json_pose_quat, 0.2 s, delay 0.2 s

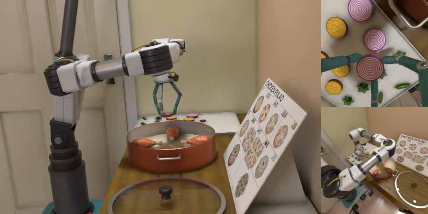R 460 58 82, 1 3 -100, -97 -26 -2, 50, tips 0 -35 199, 19 11 199, -33 19 199. Base. Camera 564 -1601 549, -7 96 -25, 100 6 -7
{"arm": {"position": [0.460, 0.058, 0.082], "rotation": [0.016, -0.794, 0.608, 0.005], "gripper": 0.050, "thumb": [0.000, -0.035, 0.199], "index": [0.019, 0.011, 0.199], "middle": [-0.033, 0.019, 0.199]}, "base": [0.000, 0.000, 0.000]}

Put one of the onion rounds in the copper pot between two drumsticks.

{"arm": {"position": [0.439, -0.039, 0.113], "rotation": [0.009, -0.934, 0.358, 0.009], "gripper": 0.036, "thumb": [0.000, -0.030, 0.199], "index": [0.013, 0.008, 0.198], "middle": [-0.027, 0.016, 0.198]}}
